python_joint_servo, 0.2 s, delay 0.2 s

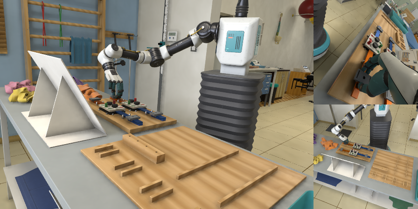R joints 23 56 71 89 -93 -83, 417 -511 50, 2 0 -100, 34 94 1, 29, tips 15 24 124, 24 68 126, 7 68 126, -10 43 56, -22 42 51. Torso joints 332. Base. Camera 1361 285 315, -84 -48 -24, -51 86 7
arm.servo_j([0.395, 0.976, 1.238, 1.553, -1.631, -1.441])
arm.gripper.move(0.029)
arm.move_thumb(0.015, 0.024, 0.124)
arm.move_index(0.024, 0.068, 0.126)
arm.move_middle(0.007, 0.068, 0.126)
arm.move_ring(-0.010, 0.043, 0.056)
arm.move_little(-0.022, 0.042, 0.051)
torso.move(0.332)
base.move(0.000, 0.000, 0.000)

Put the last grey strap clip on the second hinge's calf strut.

arm.gripper.move(0.037)
arm.move_thumb(0.015, 0.020, 0.124)
arm.move_index(0.024, 0.072, 0.126)
arm.move_middle(0.007, 0.072, 0.126)
